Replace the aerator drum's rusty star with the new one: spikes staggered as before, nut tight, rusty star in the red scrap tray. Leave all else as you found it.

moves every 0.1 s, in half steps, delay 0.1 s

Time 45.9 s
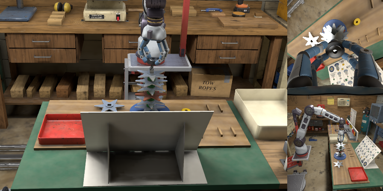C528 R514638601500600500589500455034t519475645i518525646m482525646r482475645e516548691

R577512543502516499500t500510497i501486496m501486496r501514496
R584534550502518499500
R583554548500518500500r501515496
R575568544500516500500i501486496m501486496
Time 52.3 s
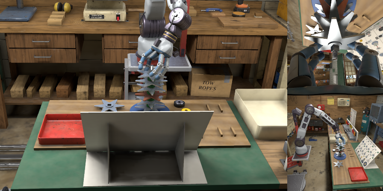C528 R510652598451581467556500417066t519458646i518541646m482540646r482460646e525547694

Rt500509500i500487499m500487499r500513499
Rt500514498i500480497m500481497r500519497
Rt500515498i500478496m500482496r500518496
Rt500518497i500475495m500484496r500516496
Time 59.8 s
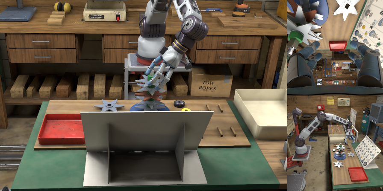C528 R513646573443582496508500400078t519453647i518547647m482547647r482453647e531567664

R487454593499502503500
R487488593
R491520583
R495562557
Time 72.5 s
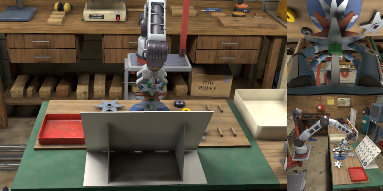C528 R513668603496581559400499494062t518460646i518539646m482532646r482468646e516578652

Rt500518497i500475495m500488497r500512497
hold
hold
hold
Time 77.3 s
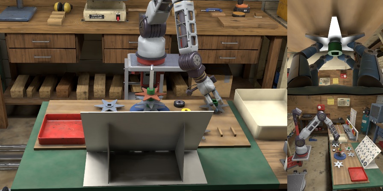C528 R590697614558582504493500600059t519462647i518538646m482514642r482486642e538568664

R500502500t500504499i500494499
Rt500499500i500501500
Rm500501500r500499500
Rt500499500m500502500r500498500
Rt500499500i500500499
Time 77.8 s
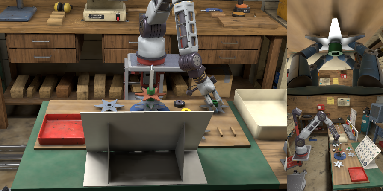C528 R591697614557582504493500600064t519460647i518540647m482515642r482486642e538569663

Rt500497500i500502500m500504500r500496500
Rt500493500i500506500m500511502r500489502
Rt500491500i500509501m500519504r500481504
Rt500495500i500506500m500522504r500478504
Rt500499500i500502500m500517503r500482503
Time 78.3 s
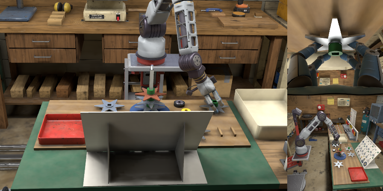C528 R590697614557582504493500600075t519454647i518546647m482525644r482476644e538569663

Rt500503500i500498500m500511501
Rt500504500i500497500
Ri500497500r500498500
Rt500503500i500497500
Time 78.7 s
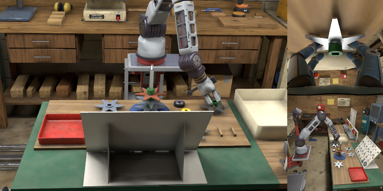C528 R590697614557582504493500600076t519454647i518547647m482542647r482459647e538569663

Ri500497500r500499500
hold
R500496500t500501500m500498500r500502500
R498482501t500505500i500496500m500495500r500505500
R494462499t500508500i500493500m500491500r500509500
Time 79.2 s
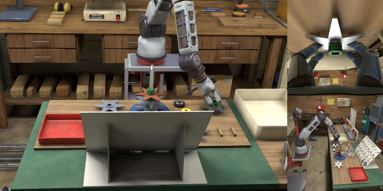C528 R590697614557582504493500600070t519457647i518543647m482542647r482458647e538569663

R475438495500496500500t500506500i500490500m500495500r500505500
R456422491500490500500t500505500i500495500m500495500r500505500
R437416489500486500500t500504500i500495500m500496500r500504500
R429420487500484500500t500504499i500495499m500493499r500507499
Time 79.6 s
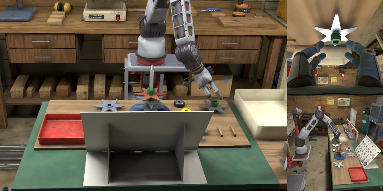C528 R584683613557582506489500599054t519465647i518535647m482535647r482465647e534563669

R425422485502484499500t500512497i500483496m500482496r500518496
R425422485502484499500t500501500i500499500m500499500r500501500
R425424485502484499500m500504501r500496501
R425424488500484500500i500507502
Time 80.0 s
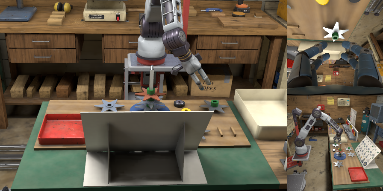C528 R568667610556582513478500598039t519472646i518527645m482525645r482475645e525557675

R423424486500484500500
R423426486500484500500
R415442485502482499500
R405462484502480499500
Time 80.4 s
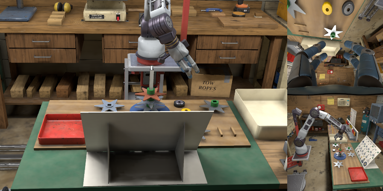C528 R552652608555582519467500595047t519468647i518532647m482532647r482469647e518554678

R398484481502478499500
R397500482500478500500
R401522482500478500500
R410540484500480500500
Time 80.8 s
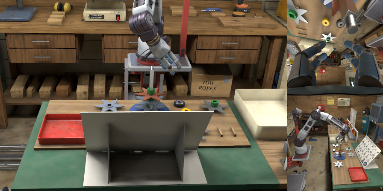C528 R531649604552581527454500589047t519468647i518532647m482532647r482469647e510558674

R429566487502484499500
R447580492500490500500
R468574495500494500500
R482554498
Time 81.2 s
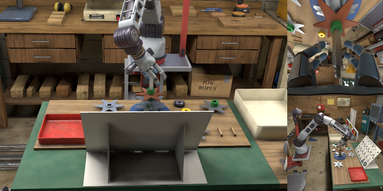C528 R517662602549581532445500584047t519468647i518532647m482532647r482469647e503566664

R493532497498498501500
R497516499
R500506500
R498504501
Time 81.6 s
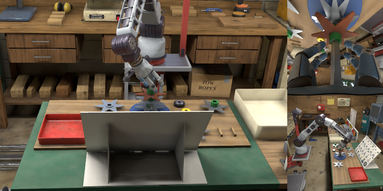C528 R515668602549581533444500583047t519468647i518532647m482532647r482469647e501569661

hold
R500500500
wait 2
R501508502t500503500i500496500m500497500r500503500
R501516502t500502500i500497500
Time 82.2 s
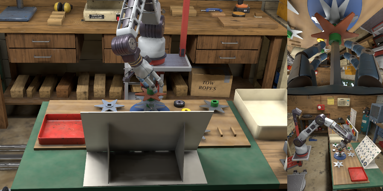C528 R515669602549581532444500583047t519468647i518532647m482532647r482469647e501570661

R501518502t500506499i500490498m500491498r500510498
R501512502t500502500i500498500m500498500r500502500
R500506500t500503499i500496499m500496499r500504499
Rt500500501i500502501m500501501r500498501
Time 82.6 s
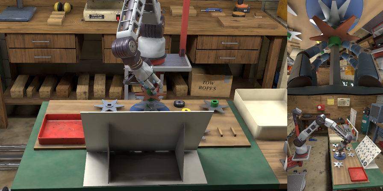C528 R516672602549581532444500583036t519473646i518525646m482526646r482475646e501570660

R500502500t500501501i500499501m500500501r500500501
Rt500504501i500497501m500497501r500503501
Rt500501500i500499500m500499500r500501500
Rt500505498i500493498m500492498r500508498
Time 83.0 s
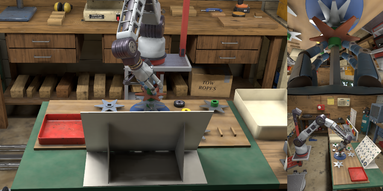C528 R516672602549581532444501583033t519475647i518524647m482525647r482475647e501571660

Rt500511497i500485496m500485496r500515496
Rt500516495i500478492m500479493r500521493
Ri500480493r500516494
Rt500515495i500479492r500510496
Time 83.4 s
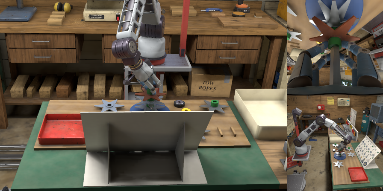C528 R516672602549581532444500583028t519478646i518522646m482509642r482492642e501571660

Rm500496499r500504499
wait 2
R500480500
R500458500
R500432500
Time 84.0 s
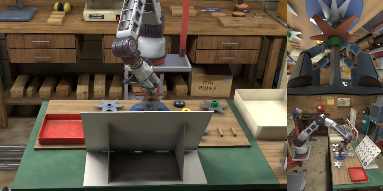C528 R516670602549581533444500583027t519478646i518522646m482507642r482494642e501570660

R501418497
R499408498
R500410500
R500408500
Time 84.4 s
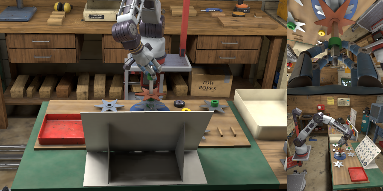C528 R516653602549581532444500583027t519478646i518522646m482507642r482494642e503565666

R499412498
R488424501
R472444504
R443478512502500499500
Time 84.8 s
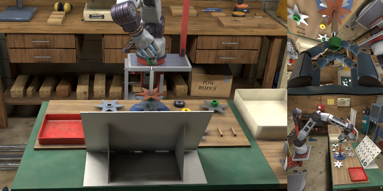C528 R514636602548581532444500583027t519478646i518522646m482507642r482494642e503561671

R419516516
R412550516
R419568516
R431584515
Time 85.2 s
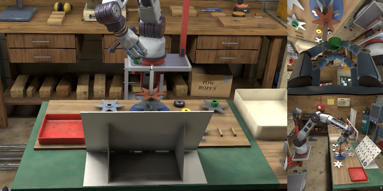C528 R496642606549581533444500583027t519478646i518522646m482507642r482494642e495563670

R441594513
R445598511
R445598511
R447596511
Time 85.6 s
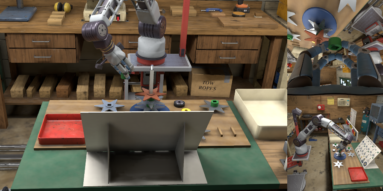C528 R486660608549581533444500583027t519478646i518522646m482507642r482494642e489568666

R447598511
R446596510
R449592510
R462576508
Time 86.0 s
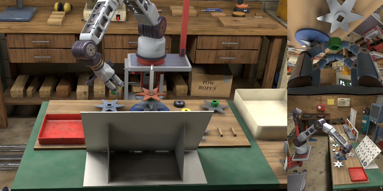C528 R475680610549580533444500583027t519478646i518522646m482507642r482494642e481577661

R474556505
R487532502
R494518502
R498508501
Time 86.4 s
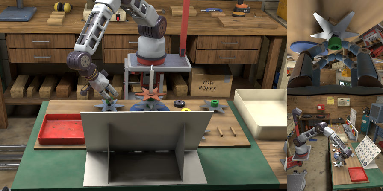C528 R470690611549581533444500583027t519478646i518522646m482507642r482494642e475584657

hold
hold
hold
R502508499
R502514499500498500500
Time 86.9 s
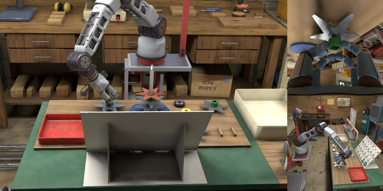C528 R470691611549581533444500583027t519478646i518522646m482507642r482494642e475584657

R502516499
R500510500500498500500
R500508500
Rt500511497i500483495m500497499r500503499
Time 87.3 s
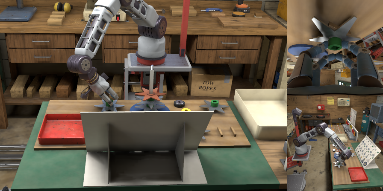C528 R470693610549581533443500582027t518478646i518522646m482507642r482494642e475586656

Rt500504499i500494499m500499500r500501500
Rt500499500i500501500m500501500r500499500
hold
Rt500499500m500501500r500499500
Rt500499500i500501500m500501500r500499500
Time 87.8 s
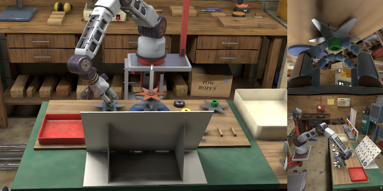C528 R470694610549581533443500582032t518476647i518524646m482508642r482492642e475586656

Rt500497500i500503500m500503500r500497500
Rt500493500i500507500m500511502r500489502
Rt500492500i500511500m500518504r500481504
Rt500495500i500511500m500518504r500482504
Rt500499500i500509500m500513502r500487502
Ri500506500m500507501r500493501
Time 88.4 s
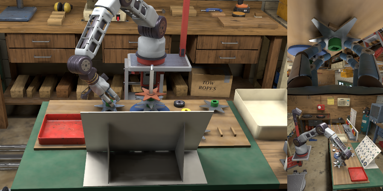C528 R470694610549581534443500582048t518468647i518532646m482523645r482477645e475586656

hold
Rm500502501
Ri500500501
Ri500499501r500499500
Ri500498501
R500498500500498500500t500498500i500501500m500503500r500496500
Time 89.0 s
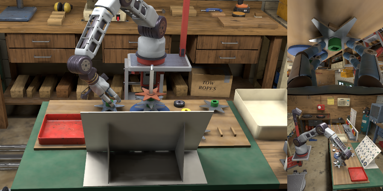C528 R470694610549581534443500582052t518469647i518537647m482531647r482470646e475586656

R504482499500496500500t500494500i500505500m500506500r500493500
R508460497500492500500t500491500i500508500m500510500r500490500
R520430494498478501500t500489500i500509500m500511500r500489500
R535408491500464500500t500489500i500508500m500511500r500489500
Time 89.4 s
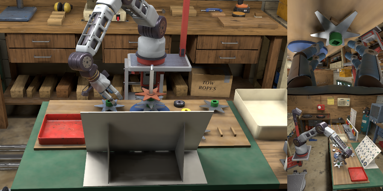C528 R471688610547581536440500580064t518462647i518542647m482538647r482462646e476584656

R547396488500454500500t500493500i500505500
R548398489500450500500i500501500
R548396489500448500500
R548396489502450499500
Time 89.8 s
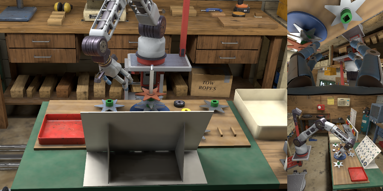C528 R480667609533581548417500556078t518453647i518547647m482546647r482453646e487577658

R550396488502450499500
R550398488502450499500
R551400490501446502500
R555412489501442502500
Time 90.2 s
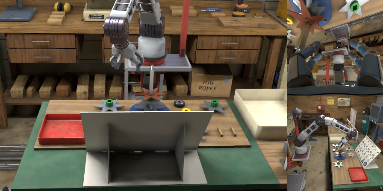C528 R489646607514581557403500523077t518453647i518547647m482547647r482453646e499571660

R570442487502428499500
R581480484502418499500
R574518489501426502500
R553548493500444500500
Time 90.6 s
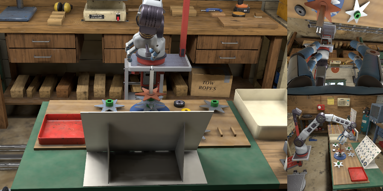C528 R503636604483581556404500471077t518453647i518547647m482547647r482453646e513568661

R533582495500464500500
R522604497500478500500
R516612499500486500500
R513610498499488498500
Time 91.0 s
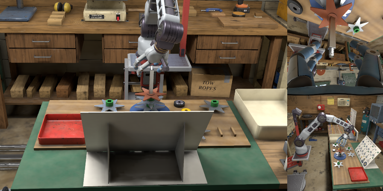C528 R509654603470581551414500449077t518453647i518547647m482547647r482453646e522569660

R509588499499490498500
R506564501
R503538501
R502520499498498501500
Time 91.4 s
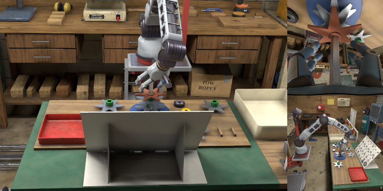C528 R511670603467581549417500444077t518453647i518547647m482547647r482453646e524574655

R502508499
hold
hold
hold
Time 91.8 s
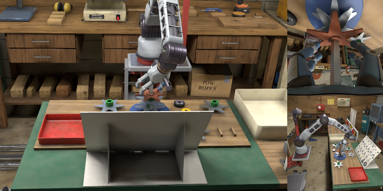C528 R511672603467581548417500444077t518453647i518547647m482547647r482453646e524575654

hold
R498510501500502500500t500504500i500497500m500497500r500504500
R498520501t500505500i500496500m500496500r500505500
R498522501500502500500i500496500m500496500
R500514500500502500500t500503500i500495500m500495500r500506500
